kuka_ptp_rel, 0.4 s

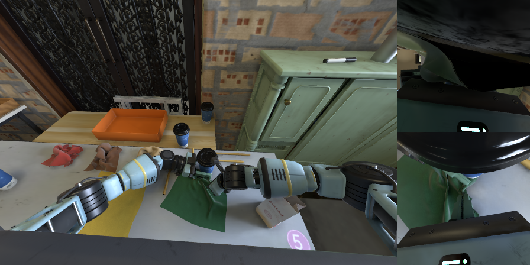R joints 85 30 -103 107 43 -56 45, 431 -48 22, 28 29 -91, 73 -68 1, 2. L joints 63 20 -71 60 138 -49 76, 500 -25 39, -2 -96 -27, 100 -2 0, 59. Torso joints 459. Base. Head 3 45. Camera 162 4 628, 71 4 -71, 5 -100 0

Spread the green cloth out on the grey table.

R: PTP_REL {A1 -0.03, A2 0.05, A3 0.01, A4 0.14, A5 -0.08, A6 -0.07, A7 0.08}
R: GRIP(0.4)
L: GRIP(52.8)
